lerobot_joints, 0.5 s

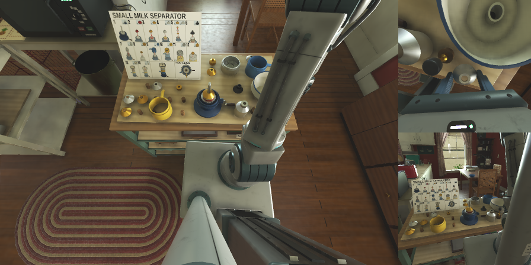R joints -4 24 -40 137 34 28 89, 346 -174 60, 0 0 -100, 45 -89 0, 57. Torso joints 453. Base. Head 3 69. Camera -21 153 678, 36 2 -93, 5 -100 0
{"j1.pos": -4.0, "j2.pos": 24.1, "j3.pos": -39.7, "j4.pos": 137.2, "j5.pos": 33.8, "j6.pos": 28.1, "j7.pos": 89.2, "grip.pos": 51, "t1.pos": 452.7, "forward.pos": 0.0, "left.pos": 0.0, "turn_left.pos": 0.0, "pan.pos": 3.0, "tilt.pos": 68.8}

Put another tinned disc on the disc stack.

{"j1.pos": -18.8, "j2.pos": 4.9, "j3.pos": -47.5, "j4.pos": 133.5, "j5.pos": 5.0, "j6.pos": 43.6, "j7.pos": 85.8, "grip.pos": 47, "t1.pos": 452.6, "forward.pos": 0.0, "left.pos": 0.0, "turn_left.pos": 0.0, "pan.pos": 3.0, "tilt.pos": 68.8}
